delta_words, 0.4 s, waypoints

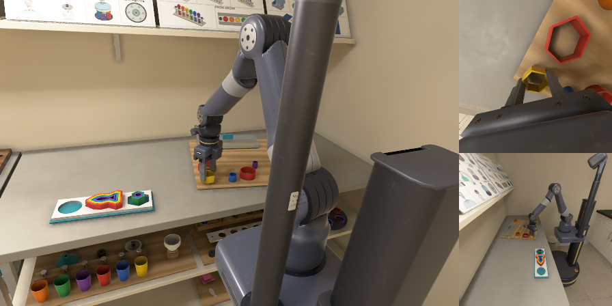R -43 517 885, 0 100 0, 51 0 86, 45. Base. Camera 558, 3 44 90, 100 -7 0

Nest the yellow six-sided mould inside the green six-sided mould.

R left 63 up 35 near 43 ccw 5 close 10 B500500500
